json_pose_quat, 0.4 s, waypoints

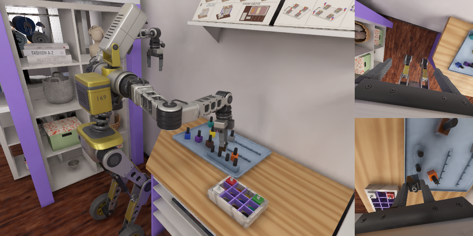R 275 -560 130, 4 -15 -99, 97 26 1, 32. L 391 101 335, 0 0 -100, 0 -100 0, 110. Base. Camera -453 -981 628, 64 64 -43, 72 -69 5
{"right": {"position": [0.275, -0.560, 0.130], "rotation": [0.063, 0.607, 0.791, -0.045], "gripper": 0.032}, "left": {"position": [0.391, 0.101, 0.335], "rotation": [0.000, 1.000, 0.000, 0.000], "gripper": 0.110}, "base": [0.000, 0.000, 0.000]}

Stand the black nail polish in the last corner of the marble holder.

{"right": {"position": [0.185, -0.675, 0.127], "rotation": [0.063, 0.671, 0.737, -0.051], "gripper": 0.022}, "left": {"position": [0.391, 0.101, 0.334]}}
